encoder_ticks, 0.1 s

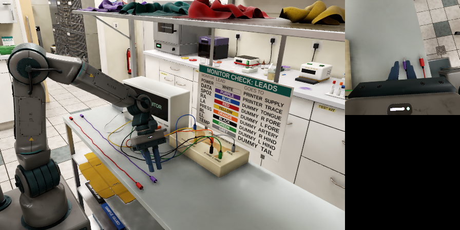R joints 81 4 67 124 -40 57 104, 391 -207 914, -5 -48 -87, -100 9 0, 19. Torso joints 353. Base. Camera -21 -827 1437, 56 72 -40, 79 -61 1
2967,2092,2805,3457,1599,2693,3226,19,353,0,0,2048

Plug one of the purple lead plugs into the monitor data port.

2928,2097,2804,3506,1497,2686,3318,19,353,0,0,2048
